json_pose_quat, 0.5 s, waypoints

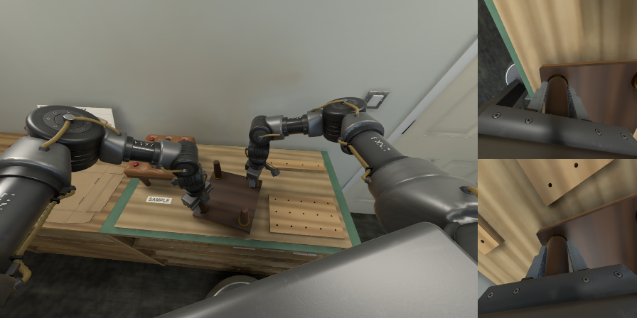R 516 -208 105, 1 0 -100, -77 64 -1, 37. L 461 41 105, -1 0 -100, 65 -76 -1, 37. Base. Head -16 49. Camera 124 -21 742, 64 -18 -75, -27 -96 0
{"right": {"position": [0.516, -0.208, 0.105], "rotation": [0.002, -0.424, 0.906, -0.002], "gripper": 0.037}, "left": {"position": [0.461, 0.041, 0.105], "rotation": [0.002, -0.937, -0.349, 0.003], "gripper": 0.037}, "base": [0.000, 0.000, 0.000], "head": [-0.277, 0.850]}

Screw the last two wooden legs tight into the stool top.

{"right": {"position": [0.512, -0.207, 0.105], "rotation": [0.000, -0.411, 0.912, -0.003], "gripper": 0.056}, "left": {"position": [0.471, 0.042, 0.104], "rotation": [0.000, -0.944, -0.330, 0.001], "gripper": 0.056}}
